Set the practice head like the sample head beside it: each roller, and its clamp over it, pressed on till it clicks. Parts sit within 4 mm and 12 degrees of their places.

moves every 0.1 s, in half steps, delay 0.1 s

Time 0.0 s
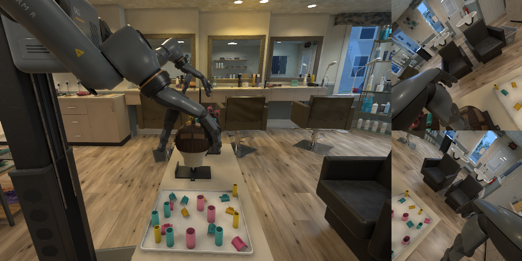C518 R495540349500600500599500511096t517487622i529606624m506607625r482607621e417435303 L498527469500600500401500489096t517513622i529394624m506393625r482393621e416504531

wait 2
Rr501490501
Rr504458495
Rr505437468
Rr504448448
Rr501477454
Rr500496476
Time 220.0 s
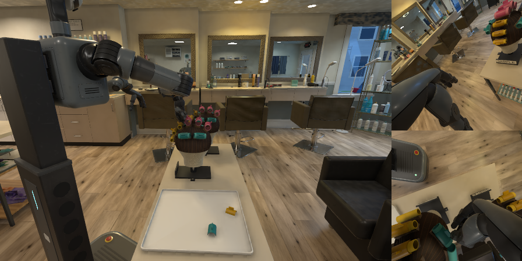C518 R482568525547553429488583555004t517538623i525559624m506557625r487542557e484514460 L400560565500600500449500414096t517513622i529394623m506393625r482393621e300537536

R533416477531516504500t500485500i501513500m500514500r500498506e539460435 L502500496
R548422451530522500500i501510500r500498506 L505498494
R557436433526526495500r500499505
R563448427523526490500
R562466423516526488500
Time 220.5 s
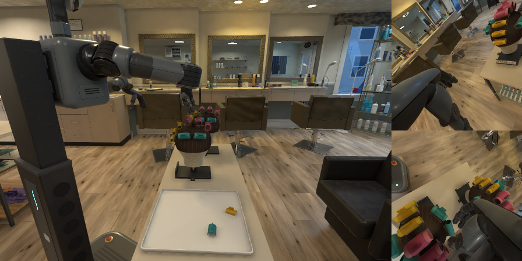C518 R494550514536570438501566575031t517523623i526571624m506571625r487540565e492505441 L401560565500600500449500414096t517513622i529394623m506393625r482393621e301537537

R559480419512528486500 L496500501
R562494413509530483500r500500501
R560506411508530481500 L500500500
R556520412507530480500
R552534413505530481500
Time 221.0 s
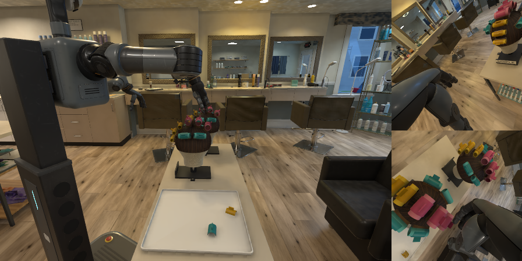C518 R512548488530572437535553577032t516523623i526571624m506571625r487540567e492491410 L401560565500600500449500414096t517513622i529394623m506393625r482393621e301537536

R546544415504532482500
R540552417503532480500
R534560419504532479500
R531564421505532481500
R526568419508532481500
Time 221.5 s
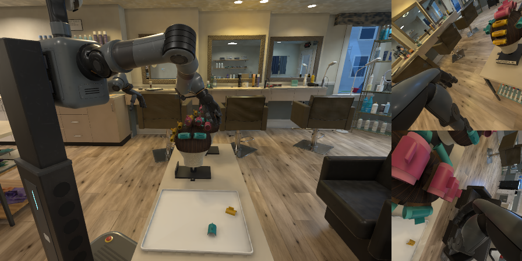C518 R523563465522570432566541563032t516523623i526571624m506571625r487540567e487482399 L400560565500600500449500414096t517513622i529394623m506393625r482393621e301537536

R519570420511530482500
R512570417512530483500
R507568417513530485500
R502566418517528487500
R496566415519528485500
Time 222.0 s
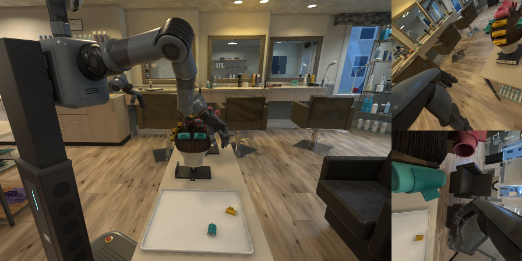C518 R526581445515575435585524547032t516523623i526571624m506571625r487540567e485480396 L401560565500600500449500414096t517513622i529394623m506393625r482393621e301537536

R489566413520526487500
R483562412522524489500
R479558410523524490500
R475556411524524492500
R469554410524524492500
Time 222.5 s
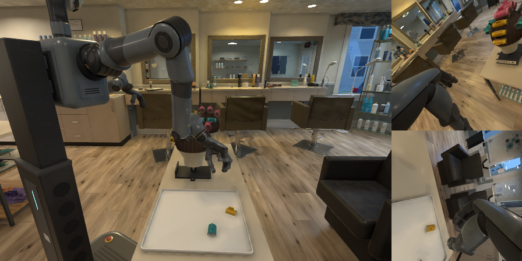C518 R522599421510585449596506528032t516523623i526571624m506571625r487540567e483479392 L401560565500600500449500414096t517513622i529394623m506393625r482393621e301537536

R468552409523524490500
R467552407523524490500
R468550409523524490500
R470550412522526489500
R476550423519524488500e489548478
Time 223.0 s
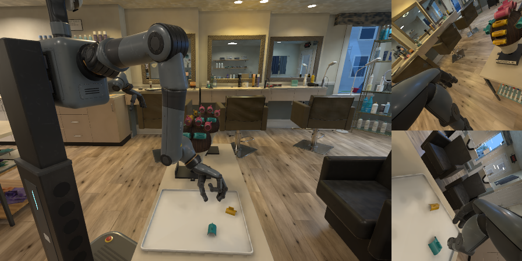C518 R514614396508594466600494506032t516523623i526571624m506571625r487540567e481483387 L401560565500600500449500414096t517513622i529394623m506393625r482393621e301537536

R485548444511516492500 Le500498500
R495540471506508495500
R499524486
hold
hold
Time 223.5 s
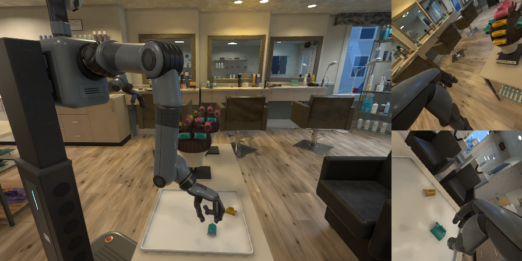C518 R511624385510596473599488495032t516523623i526571624m506571625r487540567e477494381 L401560565500600500449500414096t517513622i529394623m506393625r482393621e301537536

hold
hold
hold
R506518505t500505500i500497500m500495500
R511538512
R511542512502500499500i500497500m500495500
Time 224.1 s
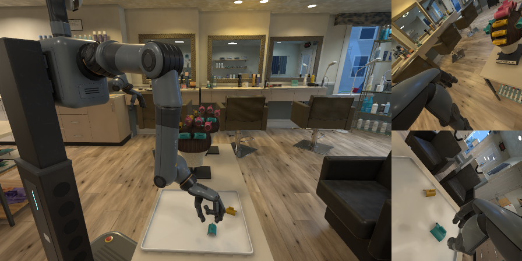C518 R512625386510596473599488495030t517523623i526570624m506570625r487540567e477496381 L400560565500600500449500414096t517513622i529394623m506393625r482393621e301537536

R509534508t500504500i500497500m500495500
R504522505i500497500m500495500
R501510502t500503500i500497500m500495500
R500504500t500503500i500497500m500495500
Rt500504500i500497500m500495500
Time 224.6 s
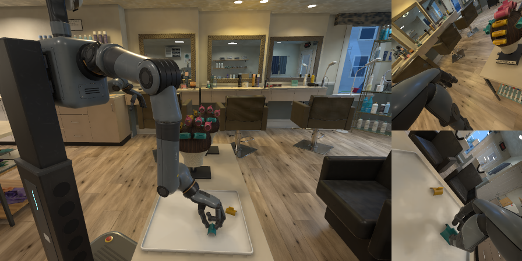C518 R514633388511596474599488495016t517530623i525565624m506561625r487540567e475505380 L401560565500600500449500414096t517513622i529394623m506393625r482393621e301537536

Rt500504500i500496500m500495500
Rt500504500m500495500
Rt500504500i500496500m500495500
Rt500504500i500496500m500496499
Rt500504500i500496500
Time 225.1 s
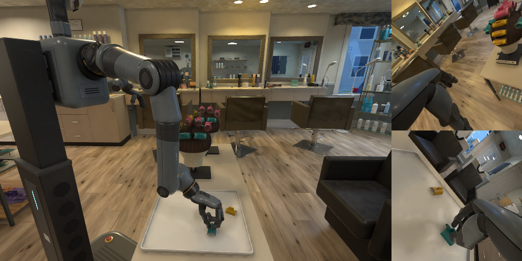C518 R514633388511596474599488495004t517536623i525560624m506553625r487540567e475505380 L401560565500600500449500414096t517513622i529394623m506393625r482393621e301537536

R500496500t500499500i500496500m500498500
R501478502498500501500t500503499i500499500m500498499
R506460508498498504500t501511496i500497498m500495497r500501498
R527452529491494512500t502519493i500494497m500492495r500500497
R550454552485490519500t502519493i499493497m500492496
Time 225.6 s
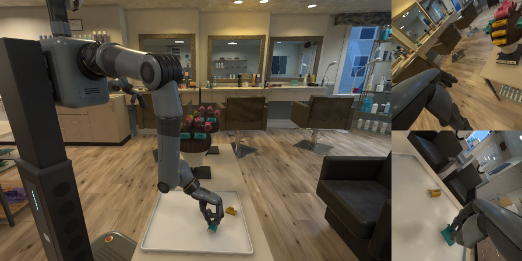C518 R515629388510596473599489495001t517537623i524557624m506552624r487540566e477500381 L401560565500600500449500414096t517513622i529394623m506393625r482393621e301537536

R569460568483488521500r500500497
R577466572482488516500r500500497
R581468569483488513500i499492497m500491495r500500497
R581466566484490509500r500500497e520506533
R581462566485490507500
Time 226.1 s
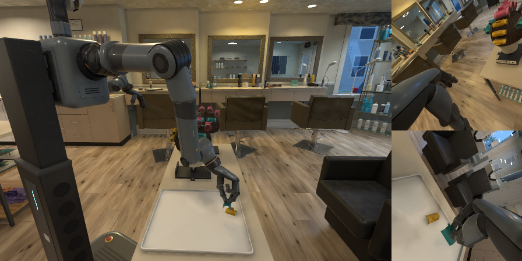C518 R532618405498591459600505506000t517539623i524557624m506552624r487540561e483493389 L401560565500600500449500414096t517513622i529394623m506393625r482393621e301537536

R578458566485490507500r500501497
R571454567486492511500
R566446570487490515500
R555440576487488520500r500501499
R541438577490486523500
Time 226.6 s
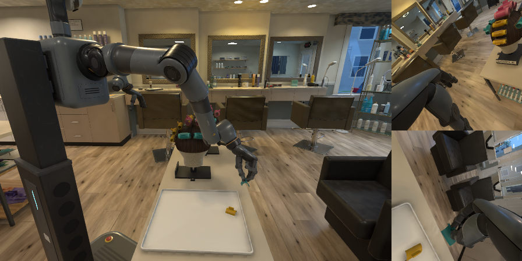C518 R554604425492584446597518514000t517539623i524557624m506552624r487541558e488497400 L401560565500600500449500414096t517513622i529394623m506393625r482393621e301537536

R525436582492484526500
R509436584495482529500
R497436585499480531500
R489440581501478532500
R482442585503476530500
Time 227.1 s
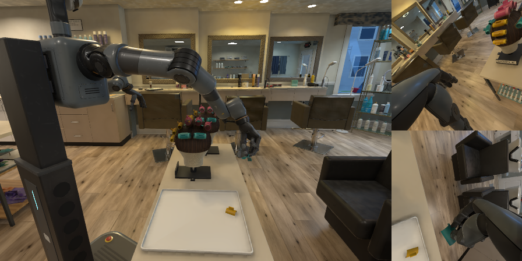C518 R557586448480577440585544528000t517539623i524557624m506552624r487542557e492497411 L401560565500600500449500414096t517513622i529394623m506393625r482393621e301537536

R476444584503478530500
R473446586505478529500
R471446587506476528500
R468450587505474526500e509500558
R466452591503474528500
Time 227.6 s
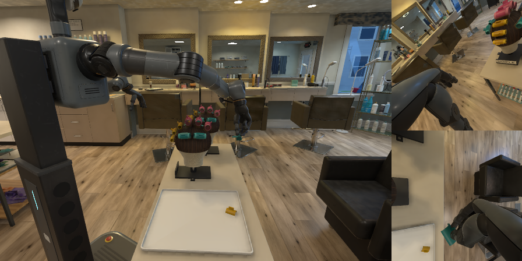C518 R550572470473573438564562546000t517539623i524557624m506552624r487542557e494498420 L401560565500600500449500414096t517513622i529394623m506393625r482393621e301537536

R465454592504474525500
R462458592503474523500
R459464594501472522500
R456470594500472520500
R448482593499472518500
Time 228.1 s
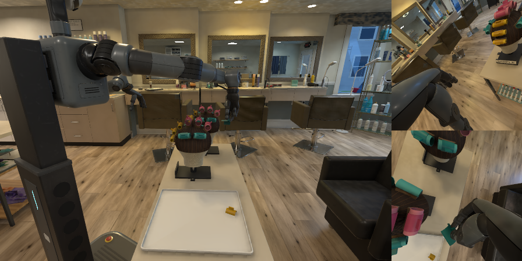C518 R539559498474568432530573561000t517539623i524557624m506552624r487542557e493500446 L401560565500600500449500414096t517513622i529394623m506393625r482393621e301536536

R438494590498470517500
R431512581495470514500
R424530568494470509500
R424546548494474505500e481520532
R429552532495480504500
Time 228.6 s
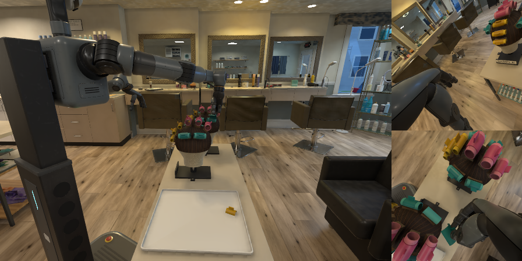C518 R520562519486562423502578563000t517539623i524557624m506552624r487542557e485504464 L400560565500600500449500414096t517513622i529394623m506393625r482393621e301537536

R444550515497488502500
R461540505500492500500
R479524499
hold
hold
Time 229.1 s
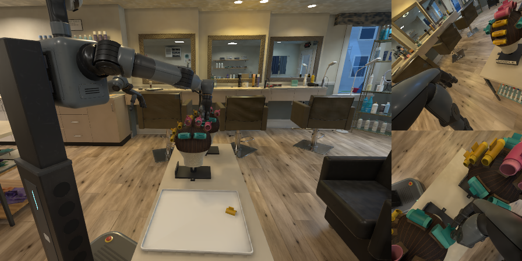C518 R509572522493561421496579561000t517539623i524557624m506552624r487542557e485508464 L401560565500600500449500414096t517513622i529394623m506393625r482393621e301537536

hold
R503500500499498508500
R503500500499496516500
R500500500501496517500
R500500497501496517500
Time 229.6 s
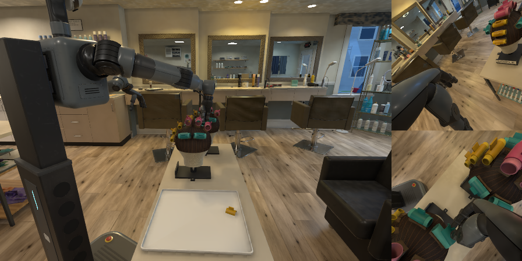C518 R509572522490560420489579561000t517539623i524557624m506552624r487542557e483508467 L401560565500600500449500414096t517513622i529394623m506393625r482393621e301537536

R498502491501496514500
R495506486500496510500
R494510482
R494510482
R494510479498500501500
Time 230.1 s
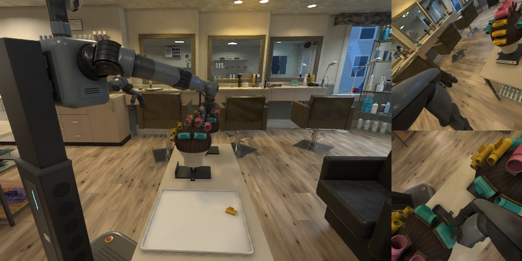C518 R508573520486559420480577560000t517539623i524557624m506552624r487542557e483509466 L401560565500600500449500414096t517513622i529394623m506393625r482393621e301537536

R493510478
R493514475496502501500
R493518468
R495518466
L501496492
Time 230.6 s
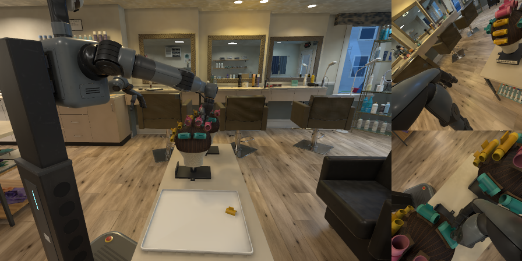C518 R507574518486558420480577560000t517538623i524556623m506551623r487542557e485510462 L400561566500600499449500414096t517513622i529394623m506393625r482393621e301537536

R499510478497500502500
R501504492498500501500
R503498498500498500500
R504496502
R504496505 L499498498
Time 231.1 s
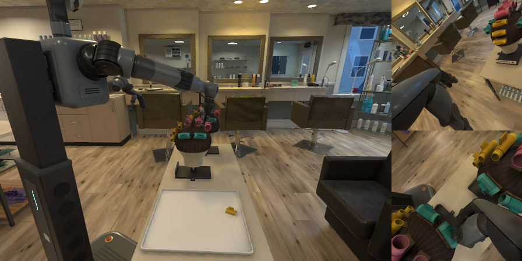C518 R508574518485559420480577561000t517539623i524557624m506552624r487542557e484510463 L401560565500600500449500414096t517513622i529394623m506393625r482393621e301537537

R502498503
hold
R502498503 L498500501
hold
hold
